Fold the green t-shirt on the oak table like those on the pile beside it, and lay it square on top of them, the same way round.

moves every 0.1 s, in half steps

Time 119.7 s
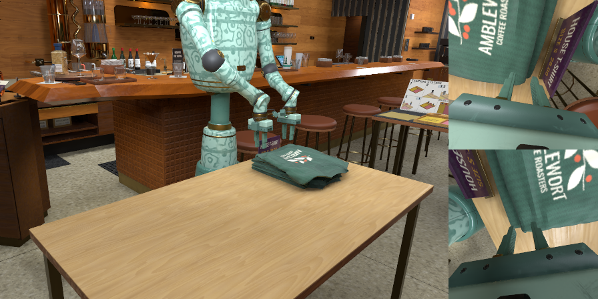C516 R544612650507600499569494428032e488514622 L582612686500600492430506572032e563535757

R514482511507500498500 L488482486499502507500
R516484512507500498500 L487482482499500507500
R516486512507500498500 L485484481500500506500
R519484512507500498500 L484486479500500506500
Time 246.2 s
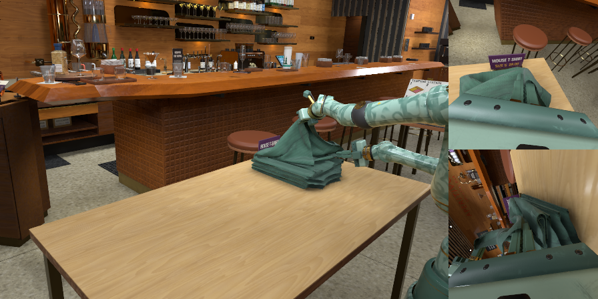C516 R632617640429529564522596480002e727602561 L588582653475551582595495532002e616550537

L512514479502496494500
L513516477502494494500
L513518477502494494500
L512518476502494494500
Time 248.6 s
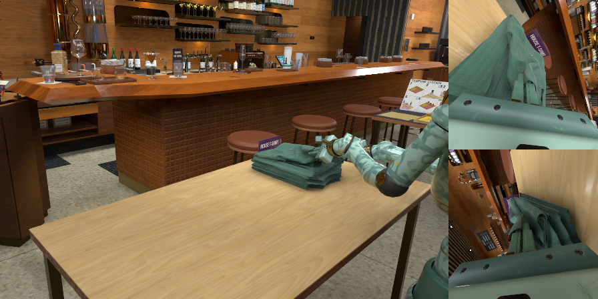C516 R632617640429529564522596481002e727601561 L594608617456540580544432559002e630593502

L493516474515480481500
L492514475518482481500
L490514477520484482500
L490514477520484482500e525512485
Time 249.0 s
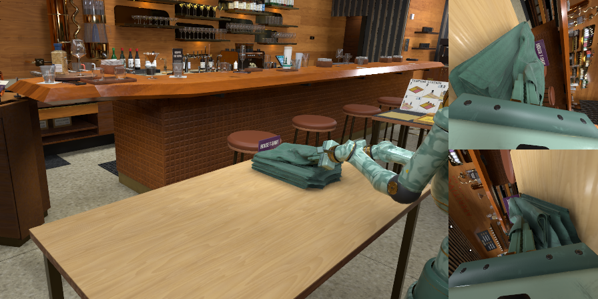C516 R632617640429529564522596481002e727601560 L592611611451537579526420554002e638597498

L492512478518484484500e520510485
L492510481518484484500e524508489
L492510481518484484500
L492510481518486484500
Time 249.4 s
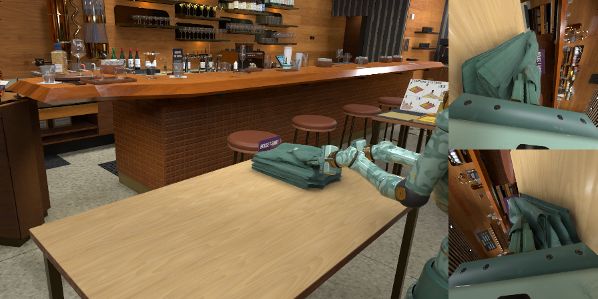C516 R632617640429529564522596481002e727601560 L590613608447533578512412546002e643599496

L492510481515486484500
L490510481514486486500
L490508484516486487500e515502494
L490508484516488487500e503502490
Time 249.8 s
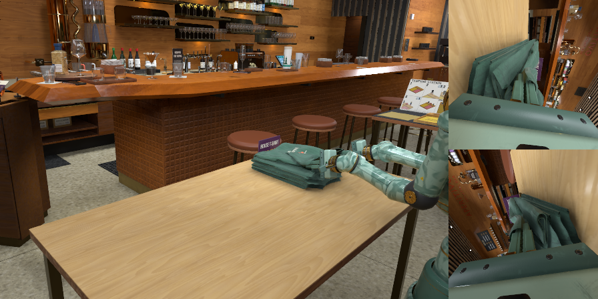C516 R632617640429529564522596481002e727601560 L588616603442530576496406534002e649599495

L491508485513488487500e502502491
L491508485512488489500e504502495
L493504489510492490500e508502499
L495502493e507500501
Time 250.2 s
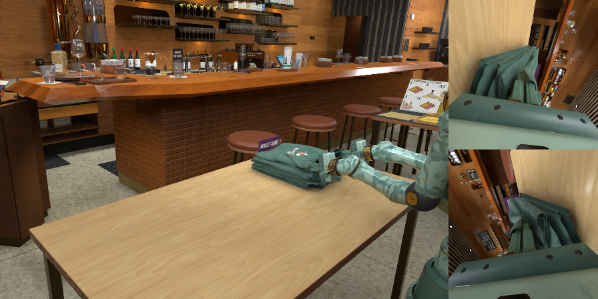C516 R632617640429529564522596481002e727601560 L586617601439528574486404524002e649600494

L498500496501498498500e504500501
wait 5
L500500500
hold
hold
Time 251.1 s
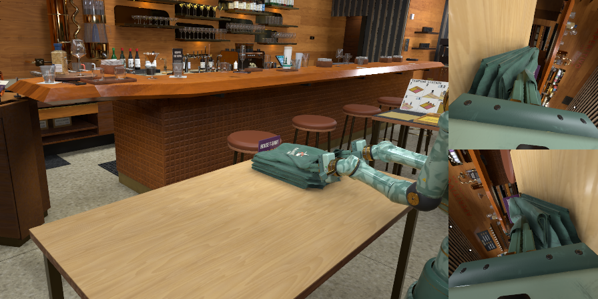C516 R632617640429529564522596481002e727601561 L586618601438528574485404524002e650600494

L500498500496502505500
L500498500491504511500
L501498498487506516500
L501498498485506516500
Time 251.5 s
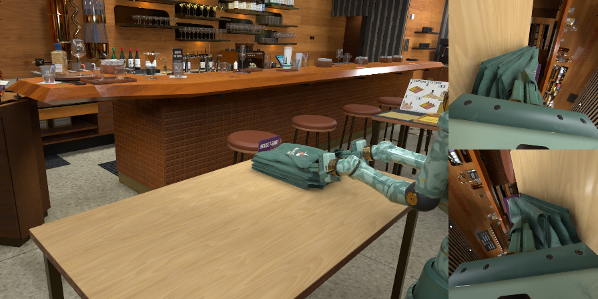C516 R632617640429529564522596481002e727601561 L586618601438528574492405530002e648600493

L501498498483508517500
L500500500482508519500
L502500501482508522500
L503498500481508520500
